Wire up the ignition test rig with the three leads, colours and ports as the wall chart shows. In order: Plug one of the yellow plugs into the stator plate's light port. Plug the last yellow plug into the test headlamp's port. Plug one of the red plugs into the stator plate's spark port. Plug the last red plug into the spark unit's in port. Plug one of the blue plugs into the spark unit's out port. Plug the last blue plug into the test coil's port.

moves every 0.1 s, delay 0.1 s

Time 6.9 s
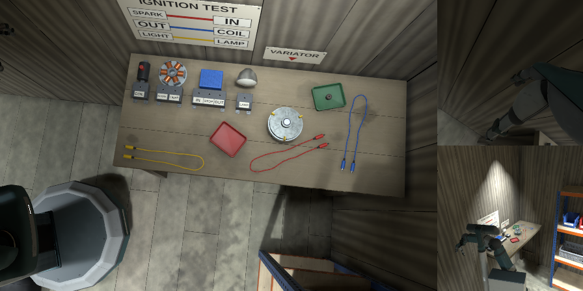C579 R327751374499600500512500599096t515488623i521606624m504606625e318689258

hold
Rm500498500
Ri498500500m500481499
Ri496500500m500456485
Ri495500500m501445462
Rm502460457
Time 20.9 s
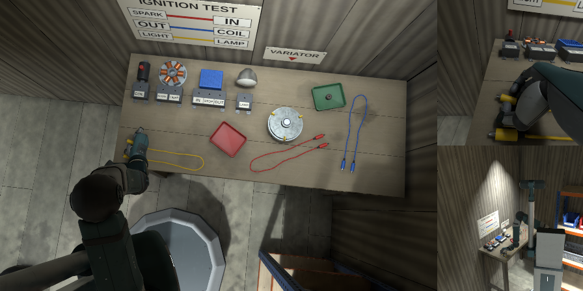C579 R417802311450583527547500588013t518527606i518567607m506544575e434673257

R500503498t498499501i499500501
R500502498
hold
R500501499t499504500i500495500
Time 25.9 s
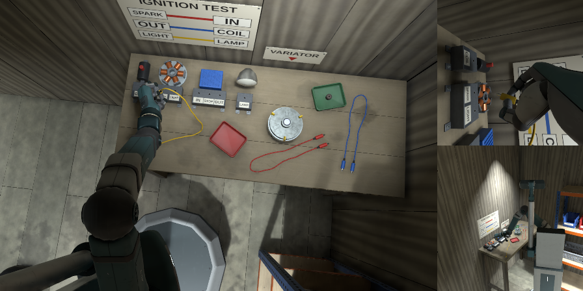C579 R449770347543573553443477579001t518534607i518555609m506545562e446662250

R517524519504491476500t502519487i506477481
R515530516503493479500t502516489i505479484
R509526510502496487500t502519487i506477481
R503518504501498494500t502521485i506476479
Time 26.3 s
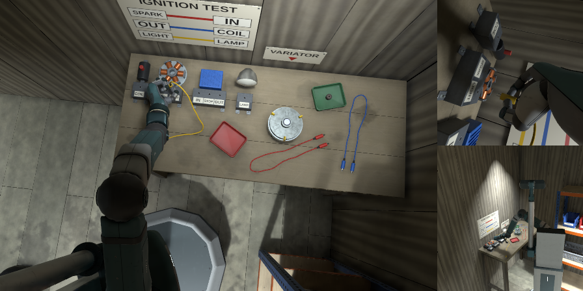C579 R457779356558552563428496569001t518534607i518555609m506545562e448674258

R501509500
Rt501517489i505479483m500501499
Rt501513491i504482486m500501498
R499499499t500510493i503485489m500501499
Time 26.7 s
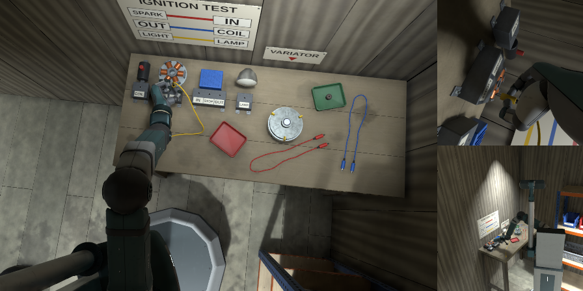C579 R458784357559548564427499568001t518534607i519555609m506545562e448679260

R499500499499500501500
R499503499497501504500t500510494m500499501
R499505499494503506500
R500505499
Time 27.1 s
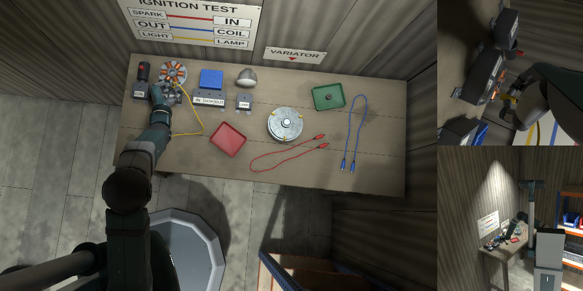C579 R458784357559551563427498569002t518534607i519555609m506546561e448679260

R500504500498501502500
R500505500
R500504500
R500504500
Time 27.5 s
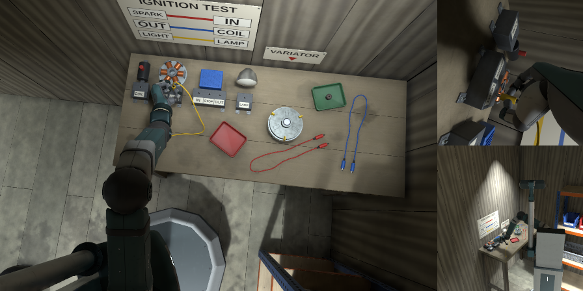C579 R458787357558556559429499570001t517533607i519555609m506545562e448679260

R500504500
hold
Rt502513492i503482487m500500501
Rt503515490i504480485
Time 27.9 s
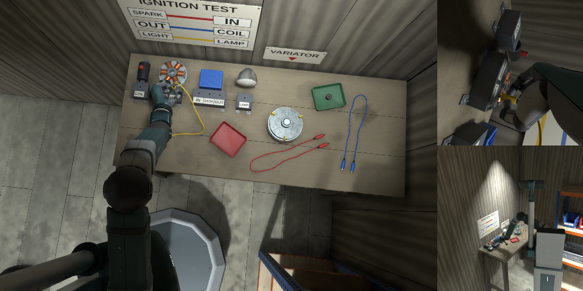C579 R458788357557556560429498570001t517534607i519555609m506545562e448680261

Rt503518489i505478483
Rt503520487i505477481
Rt504523484i507475478
Rt504524483i507474477
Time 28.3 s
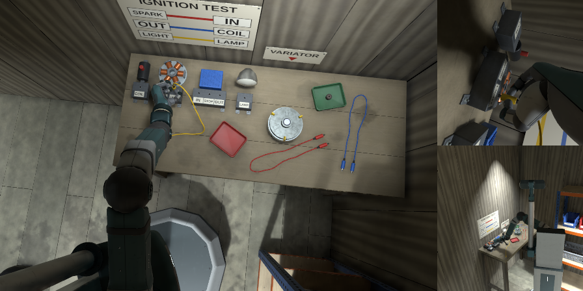C579 R458788357557556560429498570001t517534607i519555609m506545563e448680261

R500503499
R500505499
R500507498
R501509498
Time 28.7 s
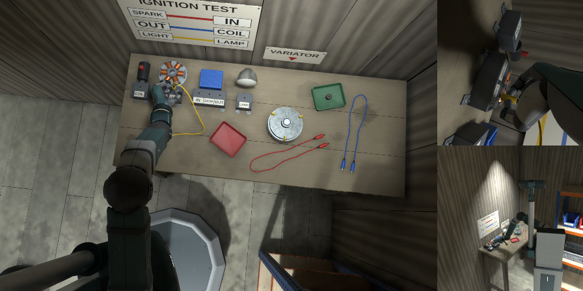C579 R458788357557556560429498570001t516534607i518555609m506545563e448681261

R501510498
R501511498
R500512498
R500513499
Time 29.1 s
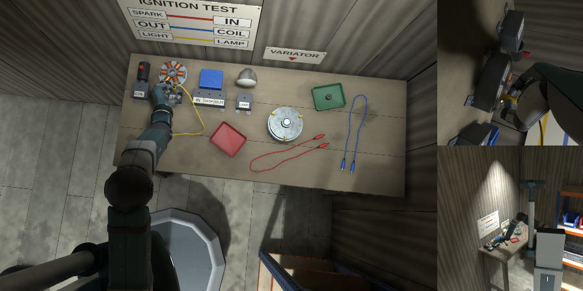C579 R458790357558556560429498570000t516535606i518555609m506545563e448682262

Ri506474478
hold
hold
R500514499
R501516499
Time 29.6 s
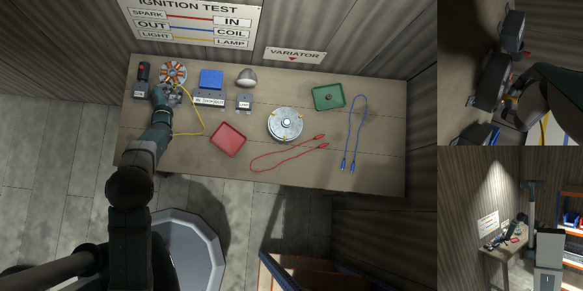C579 R458790357557556560429497570000t515535606i518555609m506545563e448683262

R501517499
hold
R500507499
R500499499t506518489i505479485
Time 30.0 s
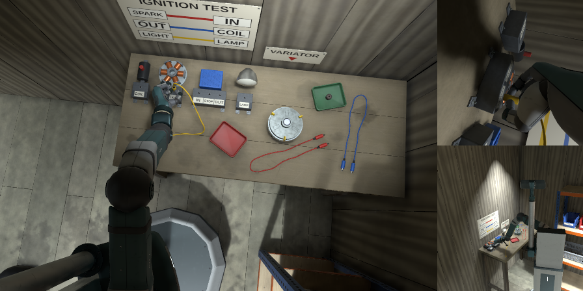C579 R458791357557555560429497570000t514535606i518555609m506545563e448683262

R500497499t502507497i502492496
Rt499499500i500501500
Rt498496500i499503499
R501499500t499495500i499504499
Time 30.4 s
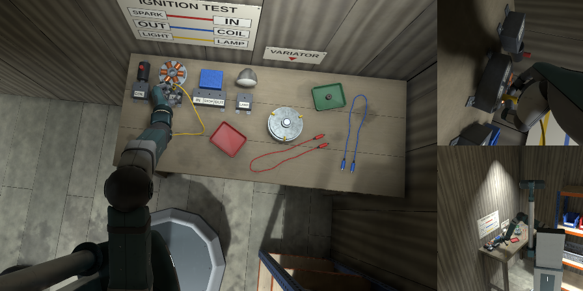C579 R457790356557556559429498570002t515534607i519556610m506545563e448682261

Rt500489500i498512498m500499505
Rt502492500i499510498m500499506
Rt503499500i499505499m500500506
Rm500500506
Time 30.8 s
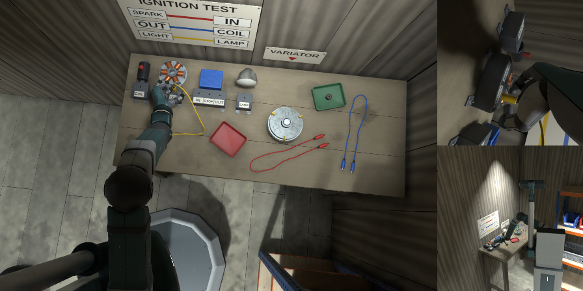C579 R458790356558556559429499570016t514524607i517567608m506544567e448681261

R500499500i500499500m500500505
Rt501501499m500500504
R498498498
R496497495500499500500
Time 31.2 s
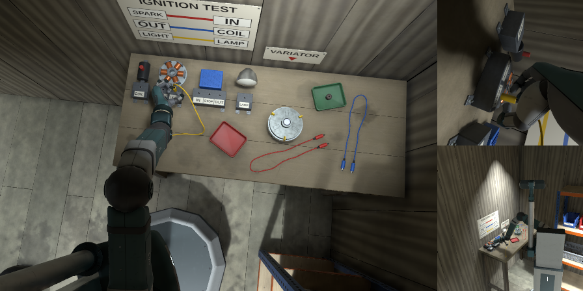C579 R458789356558556559429499570014t517527607i517567608m506544573e448681261

R491494490500498500500
R486490485500498500500
R483481481500498502500
R480474477499499504500
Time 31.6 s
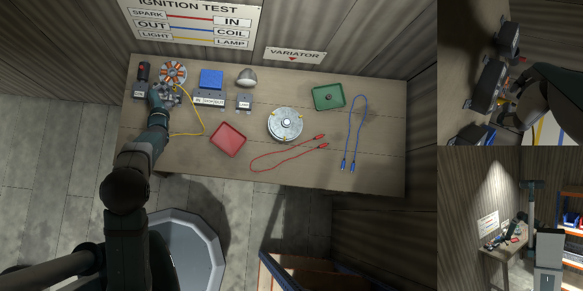C579 R454787352556556561427499569013t517527606i517567608m506544574e446677259

R477468471498501510500
R475466465497505517500
R477469465497508522500
R480476467496510525500
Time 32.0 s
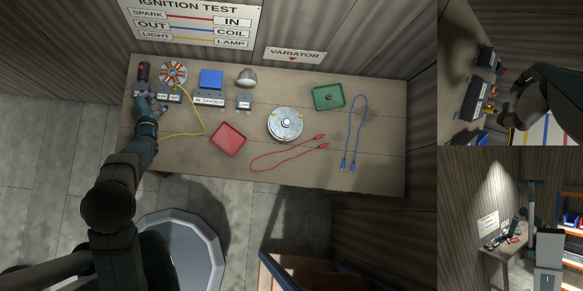C579 R444774340549565558430490570014t517527606i517567608m506544574e443662250

R484483471495512525500
R487487474494512525500
R489490476495513524500
R490493477495514524500
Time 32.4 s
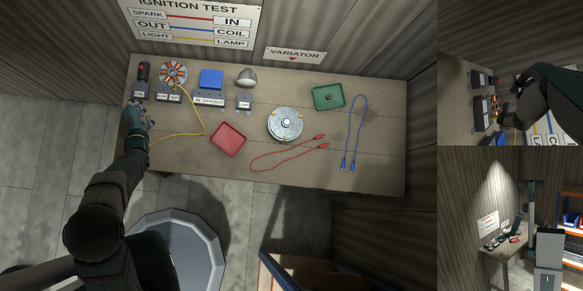C579 R436767327530583547449473582014t517527606i517567608m506544574e441651240

R492496478495514524500
R493499479495514524500
R493501480495515523500
R494503481494515523500
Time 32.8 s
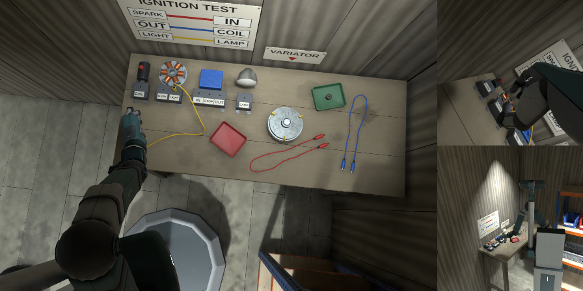C579 R432765317508593537478466591014t517527606i517567608m506544574e441646234

R494505481494515523500
R495508481495515523500
R495511482495516522500
R496515482495516522500
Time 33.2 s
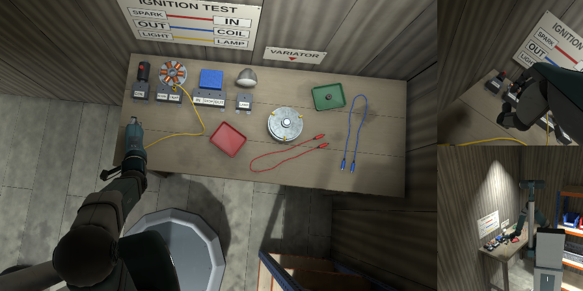C579 R428767309483594530510471595014t517527606i517567608m506544574e441645232

R496520481495516522500
R496525482495516522500
R497536483495516521500
R498545485495514518500
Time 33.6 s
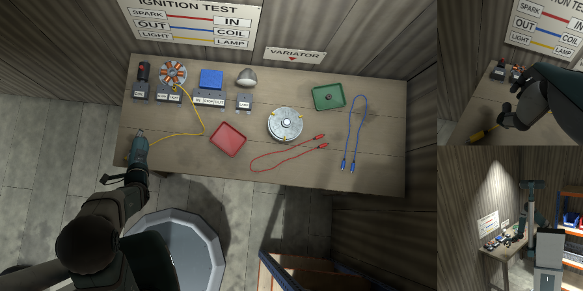C579 R426775301460587530540487591014t517527606i517567608m506544574e440649238

R499543490497509512500
R500533496499505506500
R500518498
hold
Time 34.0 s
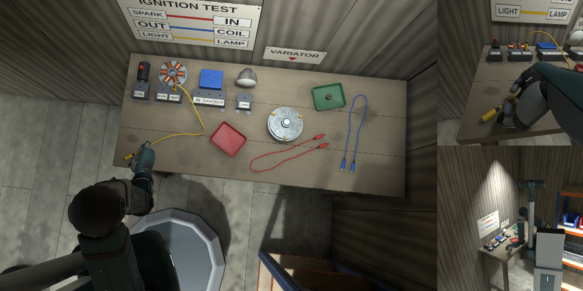C579 R424792297449580533554500584014t517527606i517567608m506544574e438664251

hold
hold
R499494501499495495500
R497490502498490489500t500502500i500497499
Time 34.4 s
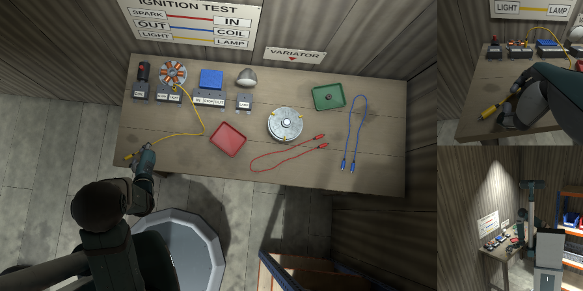C579 R424793296449579533554500584014t517527606i517567608m506544574e438666252

R496490502497486485500t500500501i500499500
R495492502497484483500t500503499i500497499m500500499
R494495502497482483500t501500500i500501500m500500501
R494497502497482483500m500500501
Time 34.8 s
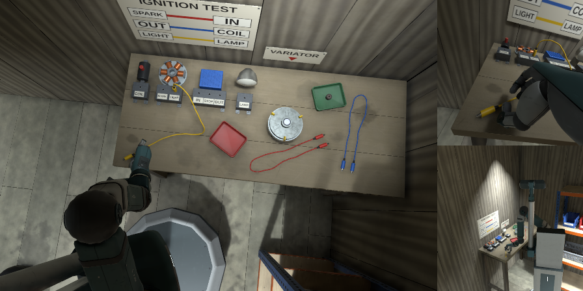C579 R424790297461589522537494593012t517528606i517565607m506544574e438659247

R494498501497481483500t500499501
R494499502497481483500
R494500502497481484500
R494501501497481484500
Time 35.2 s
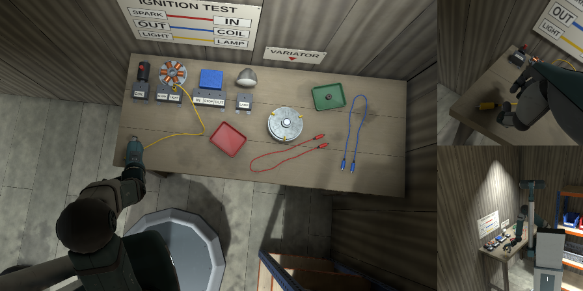C579 R422790297481598510509492599012t517528607i517566607m506544575e436656244

R494503501498481485500
R494505501498481486500
R495508501498484488500
R496509500498489492500
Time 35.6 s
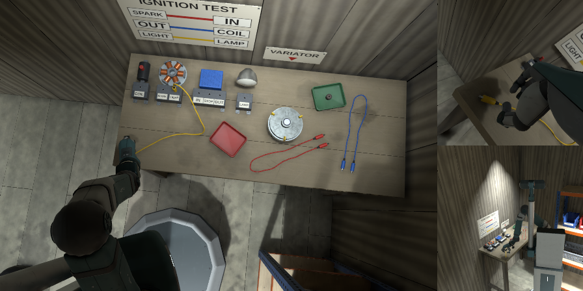C579 R420792298503600503476498597012t517528607i517566607m506544575e434656243

R498506500499494496500
hold
hold
R495506498500499500500
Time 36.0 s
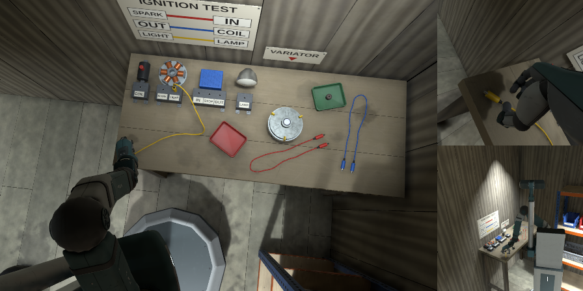C579 R420794298509600503469500595012t517528607i517566607m506544575e433657244

R492513497500498500500
R493515498
R496513498
R499511498
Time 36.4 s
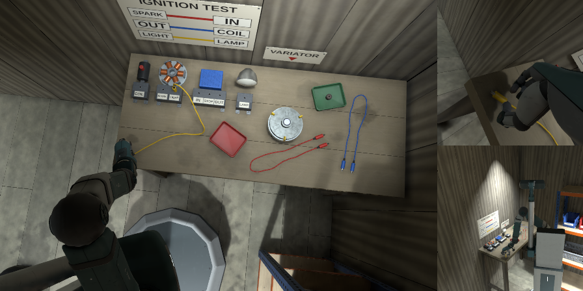C579 R418798297509600503467500594012t517528607i517566607m506544575e431660247

R500510499t500505500i500496501
R500506500
Ri500495500
Ri500495500
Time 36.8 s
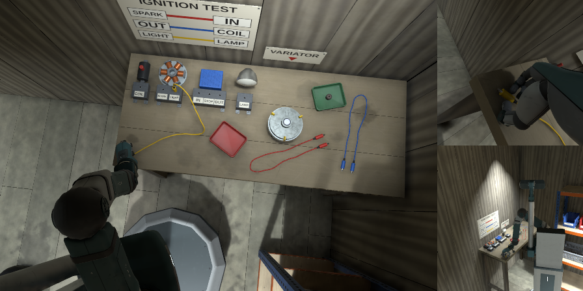C579 R417802297509600503467500594008t517531607i518564608m506544575e430663249

Ri500495500
Rt500502499i500495500
Rt500503499i500495500
Rt500499499i500499499
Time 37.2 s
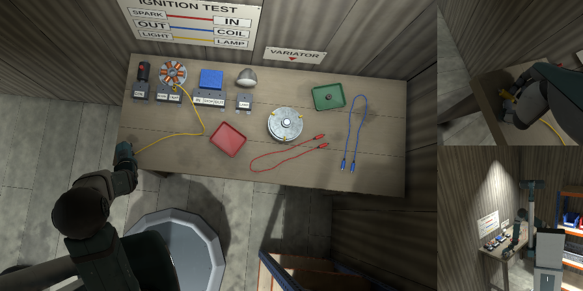C579 R417802297508600503467500594003t517533607i518559608m506544575e430663249

R500501500t501501498i501498498m500500498
Rt501504498i501496497m500500497
R500500500500501501500t501505498m500500497
R500500500499506504500t500505498i500495498m500500497
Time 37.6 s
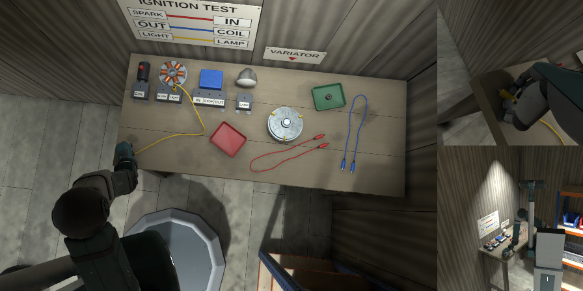C579 R417802297508600503467500594002t518533606i519557607m506544573e430663249

R500500500498513509500m500500497
R501500500498518513500i501495498m500500497
R501501499498521515500m500500497
R501501499499522516500m500500497
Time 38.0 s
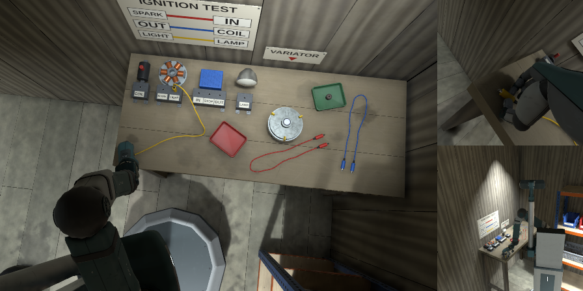C579 R417802297497600500483500599001t518534606i518557607m507544569e431664250

R501502499500522516500
R501502499501521517500m500500497
R501502498503521518500
R501502498505520519500
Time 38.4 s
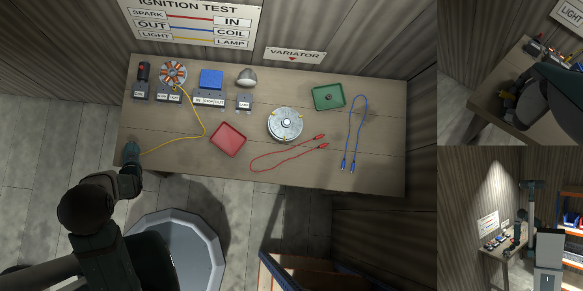C579 R416802297470595506519500598001t517535605i519557607m507544565e432667252

R501502498506518518500t501503499i501496498m500500499
R501502499506514515500t500501500i500498500
R500502499505510512500t500499500i500501500m500500501
Rt500496500i500503500
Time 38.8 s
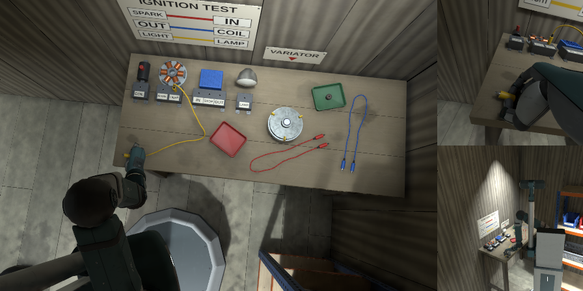C579 R416802297453586521540500592001t517535605i519558607m507544564e432671255

R499502500501502502500t501501501i500499500m500499510
Rt500504500i500496499m500499508
Rt500506499i500494498m500500503
Rt500506498i501494498m500500497
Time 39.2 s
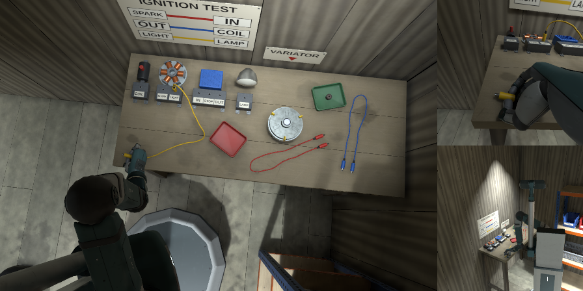C579 R415802297449582526545500589002t518534606i519558607m507543572e432672256

hold
R500499500m500500497
R500495500m500500497
R500489500
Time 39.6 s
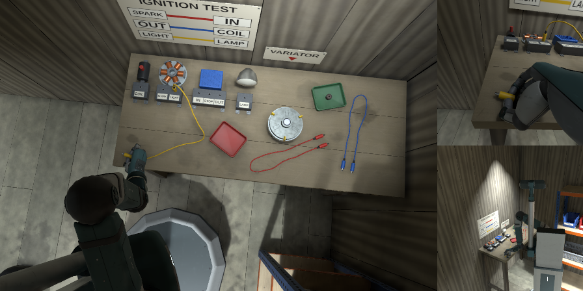C579 R415802297449582525545500589001t518535606i519558608m507543568e432672256

R500486500m500500497
R499491500
R499497500
Rm500501498
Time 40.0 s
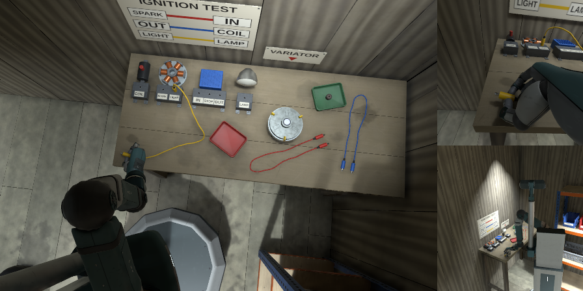C579 R415797297449582525545500589001t518535606i519558608m507543565e432668253

hold
R500497500t501508496i501493496m500501499
R502484500t502516490i503485491m500501501
R504468500500500499500t503524483i505478484
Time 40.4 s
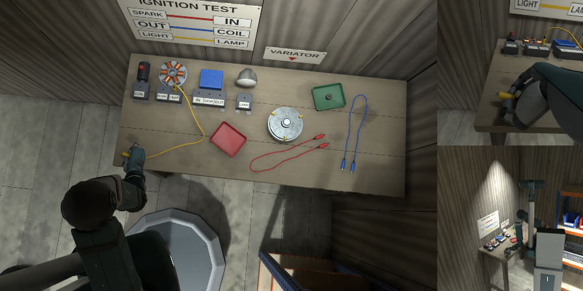C579 R415797297449582525545500590001t518535606i519558608m507544563e432668253

R510456501501499496500t503525482i505478483
R516450503502499494500t503526482i505478484m500500499
R524451504503498492500
R530454505504498489500
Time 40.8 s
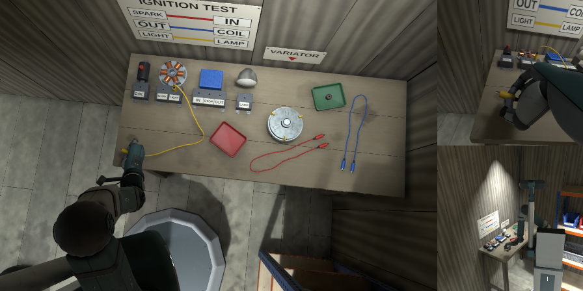C579 R419780298453584526544496590000t518536606i519557607m507545564e437652240

R536460507504498487500
R541464508504497485500
R545470509504497483500
R547474510504497482500
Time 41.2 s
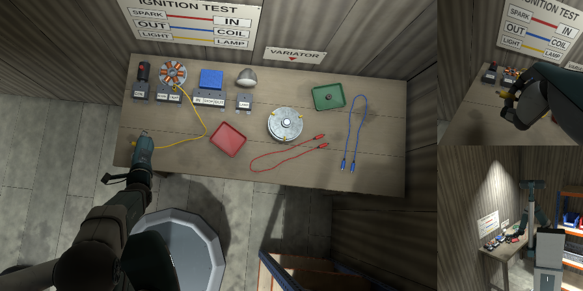C579 R434763301468590530539483591000t517537606i519557607m507545563e444640224

R549478512503496480500
R550482514503496479500
R551486516502495478500
R551489518501495477500
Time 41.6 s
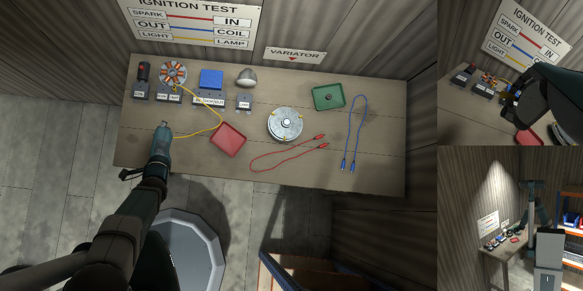C579 R455753306492594533527470591000t517537606i519557607m507545563e450637218

R551493520500494476500
R550496521500493475500
R549499524499493474500
R548501527498492474500
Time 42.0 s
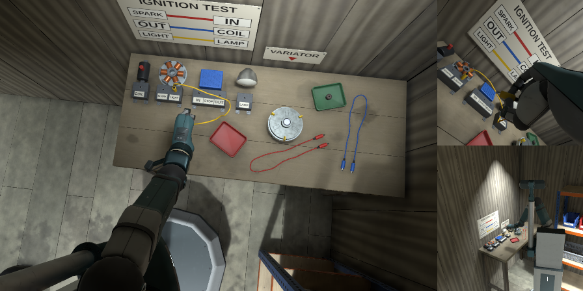C579 R477750315522591535506463593000t517537606i519557607m507545563e455639221

R546504529498492473500
R544508531497491473500
R542512532497491473500
R540515533496491473500
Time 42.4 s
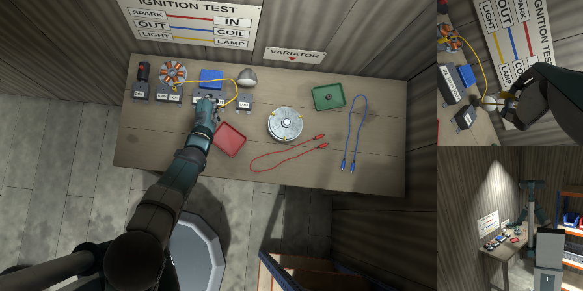C579 R497751327551578536481469593000t517537606i519557607m507545563e462646231

R538520534496492474500
R535526533496492475500
R530535529497493478500
R523542524497495482500
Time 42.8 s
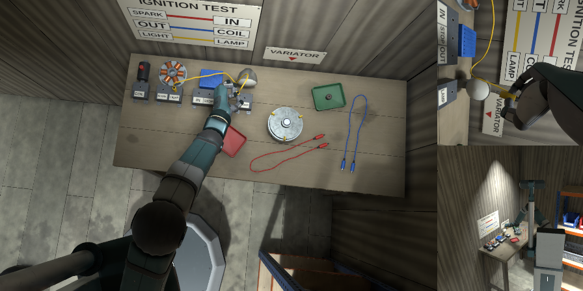C579 R514759342572557539461486591000t517537606i519557607m507545563e470660244

R512547514498497489500
R503547505
R499536501
R498522500
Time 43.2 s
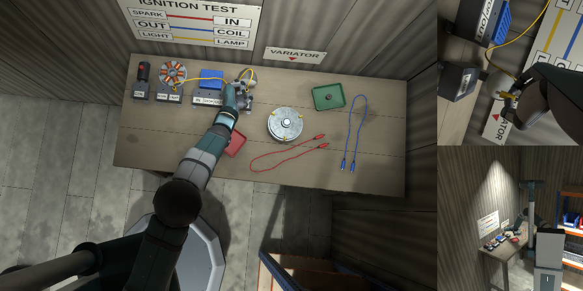C579 R522777349579545542455496589000t517537606i519557607m507545563e475679254

R498510500
Ri505476483
hold
R500500500500500500500
